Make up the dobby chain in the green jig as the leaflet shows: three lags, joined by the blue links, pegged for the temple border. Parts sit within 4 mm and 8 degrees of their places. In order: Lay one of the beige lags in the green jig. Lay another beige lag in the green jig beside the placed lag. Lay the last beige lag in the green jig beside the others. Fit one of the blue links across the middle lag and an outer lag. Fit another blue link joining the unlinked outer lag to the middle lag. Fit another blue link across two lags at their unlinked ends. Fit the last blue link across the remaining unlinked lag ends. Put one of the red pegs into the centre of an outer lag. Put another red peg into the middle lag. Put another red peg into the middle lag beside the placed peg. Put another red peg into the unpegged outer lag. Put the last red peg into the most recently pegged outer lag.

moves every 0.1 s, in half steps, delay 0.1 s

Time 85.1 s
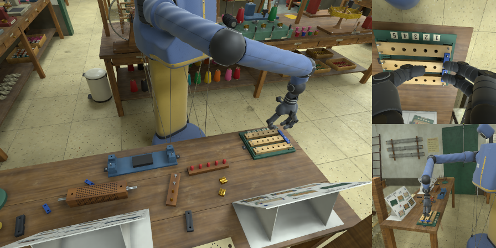C543 R627698452500600499597500523037t500470659i515529660m485529660e534572422

R388478468501496502500
R390486469501496502500e403484454
R390490469501496502500e400484457
R390492471501496502500e402490464
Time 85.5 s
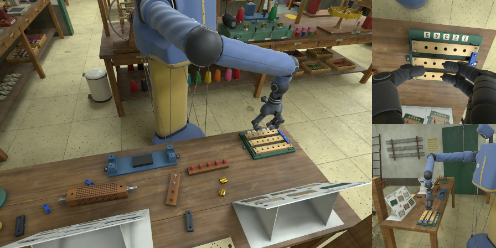C543 R604694445501600499597499526037t500469659i515529660m485529660e513568410

R390494469501496502500e399494467
R387496467e394496470
R387496466499496502500e391494473
R390500469e390498477
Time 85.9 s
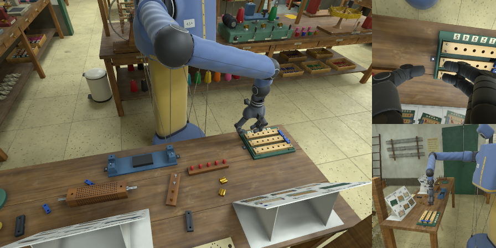C543 R580693438501600500596500528037t500469659i515529660m485529660e490565403

R392500469499496502500e390500483
R390498469e386498488
R388498470501496502500e385498492
R390496469e382498497
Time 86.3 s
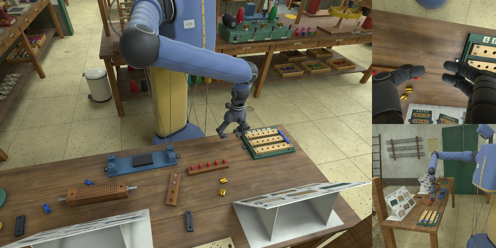C543 R556694431501600499595500531037t500469659i515529660m485529660e466564399

R390498469499496502500e378500502
R390502471499496502500e378506509
R391494467499496502500e379500513
R388498468e377504519
